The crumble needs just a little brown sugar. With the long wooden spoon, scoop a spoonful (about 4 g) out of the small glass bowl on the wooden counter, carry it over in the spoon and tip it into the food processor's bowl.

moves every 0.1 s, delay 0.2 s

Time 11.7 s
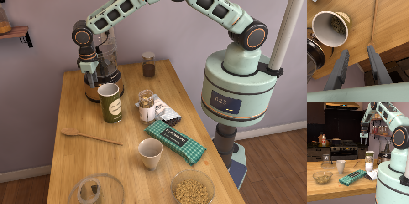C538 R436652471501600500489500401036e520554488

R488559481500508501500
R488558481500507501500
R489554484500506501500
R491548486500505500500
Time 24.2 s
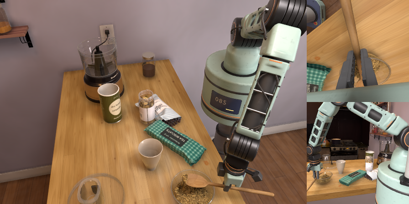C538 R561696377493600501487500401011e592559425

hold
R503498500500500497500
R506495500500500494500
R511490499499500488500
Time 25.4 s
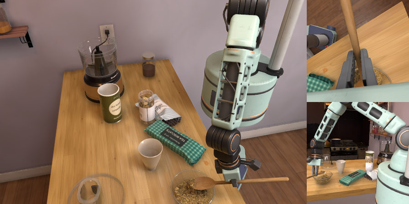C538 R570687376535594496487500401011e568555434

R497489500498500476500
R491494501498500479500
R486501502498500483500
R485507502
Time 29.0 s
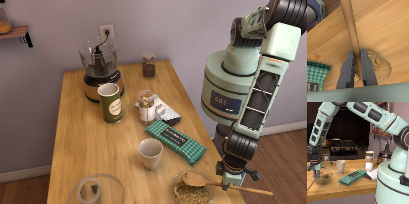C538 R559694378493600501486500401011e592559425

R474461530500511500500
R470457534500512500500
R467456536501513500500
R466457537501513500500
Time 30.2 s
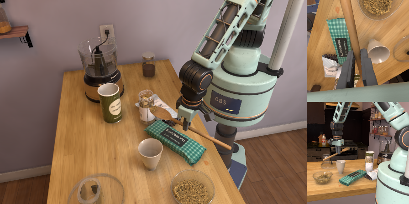C538 R527656414494600503445500417011e583530452

R456474543500514500500
R456476543500514500500
R455477544500515500500
R456479544500514500500
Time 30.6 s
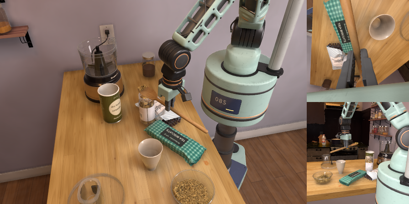C538 R514648427495600505433501426011e578526460

R456480544500514501500
R455482545500514501500
R455483546501514500500
R454486546501514500500
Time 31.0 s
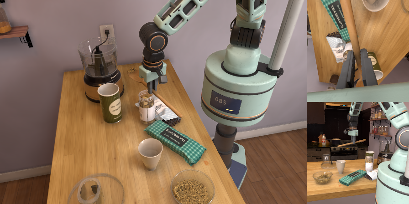C538 R497640445496600505420500440011e572524466

R454488546500514500500
R454491547500514500500
R454492547500514500500
R454495547500513501500
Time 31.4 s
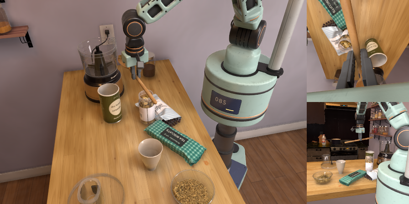C538 R481635461497600506411501455011e564526469

R454497547500513501500
R455499548500513501500
R454500548500513500500
R455501548500513500500
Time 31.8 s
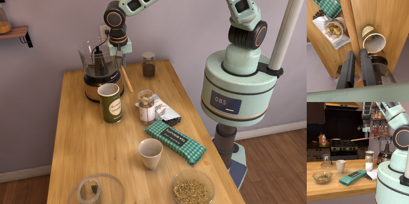C538 R465633478498600507405500470011e552530472

R455502548500513500500
R457503548500513501500
R458503547500512501500
R464503541500510501500
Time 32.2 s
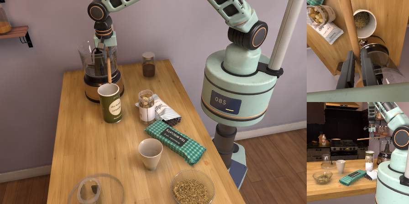C538 R452634493500600507401501483011e539538476

R470502534500508500500
R480501523500506500500
R487501515
R494500507
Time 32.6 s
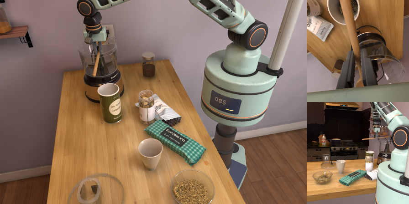C538 R438635509500600507400501497011e527547483

hold
hold
hold
R500498500498501500500
R500498499495501500500
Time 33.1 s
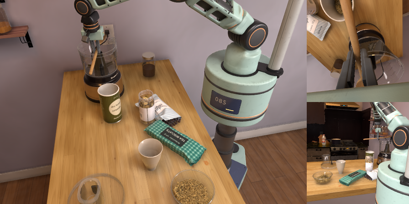C538 R435635512500600507400500499011e523550486

R500496498489501500500
R501494497484500500500
R501492499480500500500
R501491499479500500500
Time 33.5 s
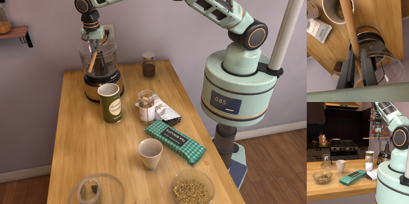C538 R435635512500600502400500500011e523549488

R501490501478500500500
R501489502478500499500
R501487505478500499500
R501484507478500499500
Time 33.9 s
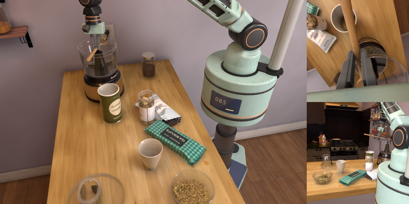C538 R435631511500597474400500500011e522547499

R501482509478500500500
R501480510478500500500
R501479512478500500500
R501478514477500499500
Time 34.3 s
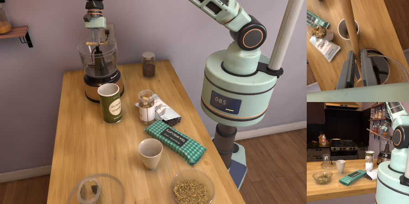C538 R436627513500588453400500500011e521547511

R500478516477500499500
R501478517478500499500
R501479519478500500500
R501479520478501500500
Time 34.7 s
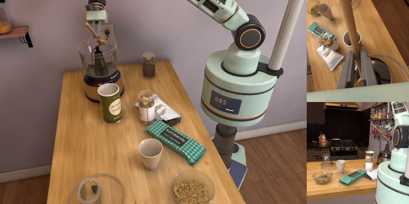C538 R436619518500570429400500500011e519550523

R501481521478500500500
R500483521480500499500
R500487518484500499500
R500491513489500500500
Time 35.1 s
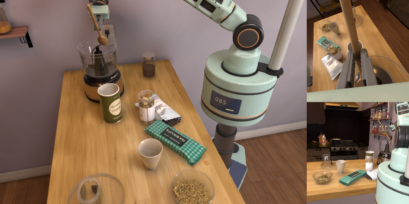C538 R436612525500550413400500500011e518556536

R501495506494500500500
R501498503497500500500
R501499500
hold
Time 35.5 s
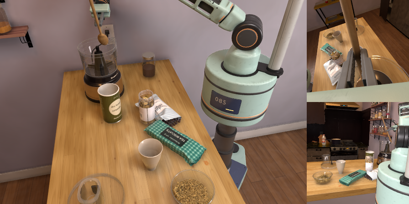C538 R436609530500538408400500500011e517561543

hold
hold
hold
hold
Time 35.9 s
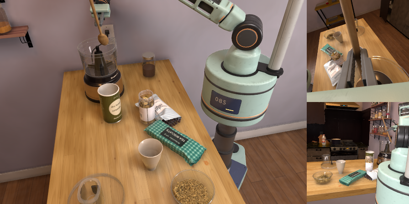C538 R436609530500537407400500500011e517561544

R500496499501500500500
R500491497503500500500
R500481494505500500500
R501473489508499500500
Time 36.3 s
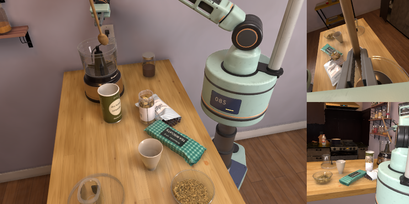C538 R436609530500538407400500500011e517561543

R500469480512497501500
R499472469515494501500
R498482458517489502500
R498493452517486502500
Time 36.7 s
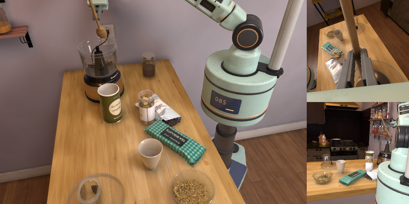C538 R436600525501548412400500498011e519556539

R498504451516484502500
R499510452515484503500
R500514453514483504500
R501516453514482505500
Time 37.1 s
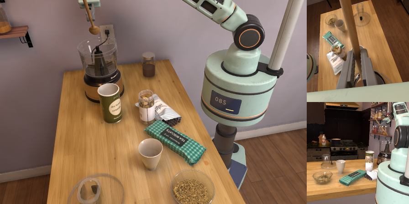C538 R435598509514564425402500482011e517554528

R501518455514482505500
R501520458513482506500
R501524461513482506500
R501527462512482507500
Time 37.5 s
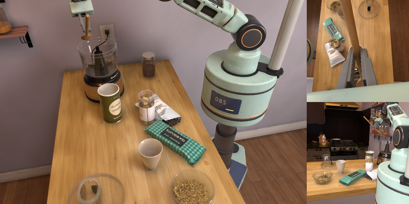C538 R435602494524575439407500464011e513559516

R501531464512482508500
R500535466511482509500
R500539469511482510500
R499544471511483510500
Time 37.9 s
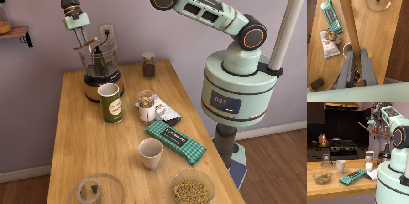C538 R434613479529587459418500442011e511563504

R498551473510483510500e505509462
R496556475509483511500
R495560477508483511500
R494562480507484511500
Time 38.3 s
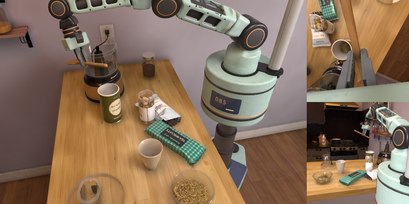C538 R434630469525594477432500426011e512566492

R494563483506486510500
R494564486506487509500
R493564487505488509500
R493565488504489508500
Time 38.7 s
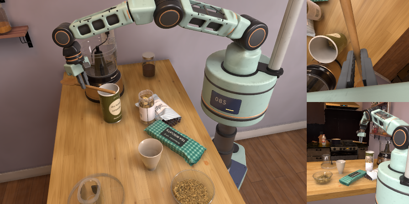C538 R432649463518598488446500416011e513572481

R492565488503489508500
R491565489503490508500
R491564489503490508500
R492563491502491508500
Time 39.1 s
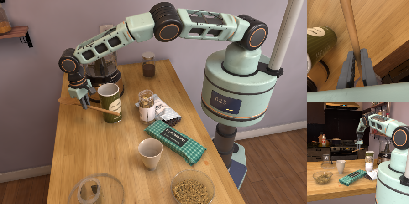C538 R429674458509600496460500408011e511582475

R494559493501493506500
R496553496501496504500
R497544498500498502500
R499537500
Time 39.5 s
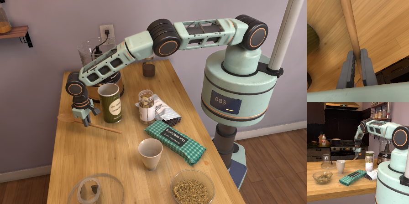C538 R426696455501600500469500405011e510595472

R500530501
R501524501
R500518500
R500513500
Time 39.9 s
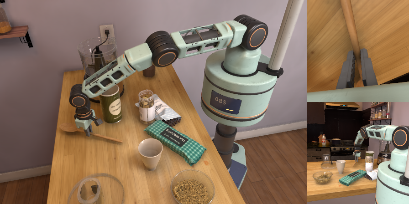C538 R425708455500600500470500404011e508607472

R500508500
R500505500
hold
hold
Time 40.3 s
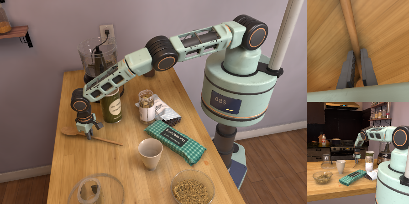C538 R425714455500600500470500405011e508612473

hold
R501499500500500501510
R501499500500500501508
hold
hold
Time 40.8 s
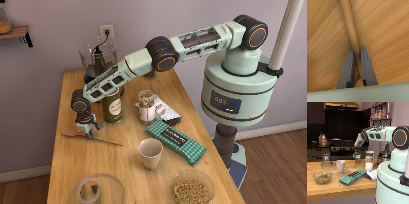C538 R425714455500600500470500404011e508612473

hold
R500500501
hold
R500496501
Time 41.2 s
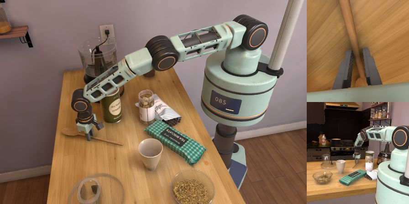C538 R425714454499600500470499404019e508611473

R500490501
R500479500
R501468500500500500540
R503458501500500500540
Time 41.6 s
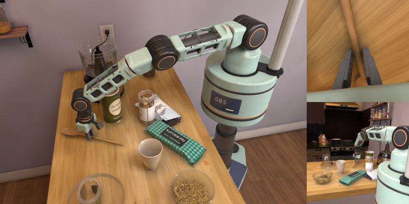C538 R425714455499600500470499405019e508610473

R505451502500500499540e508458492
R509449504500500499540e512452492
R511451504501500500540
R511460504501500500522
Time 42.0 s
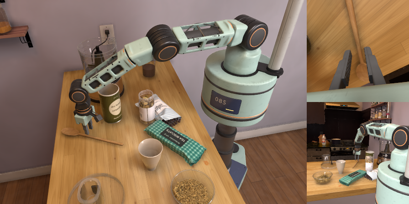C538 R426700455499600499470499405035e509598471

R509472504
R505485502
hold
hold
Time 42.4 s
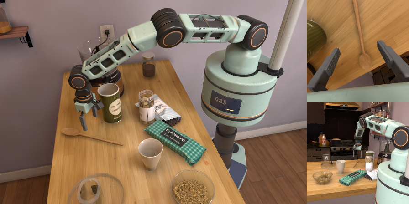C538 R430686456499600500470500404080e513584469

hold
hold
hold
hold
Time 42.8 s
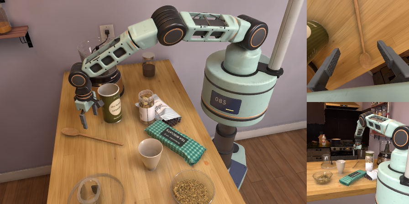C538 R430684456500600500470500404080e514583469

hold
hold
hold
hold
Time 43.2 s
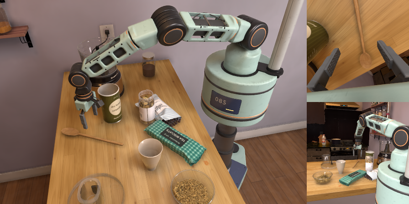C538 R430684456500600500470500404080e514583469

hold
hold
hold
hold
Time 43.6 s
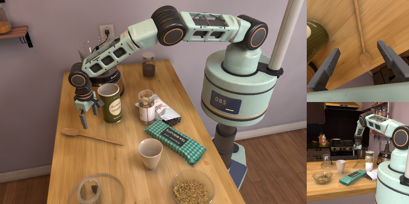C538 R430684456500600500470500404080e514583469

done
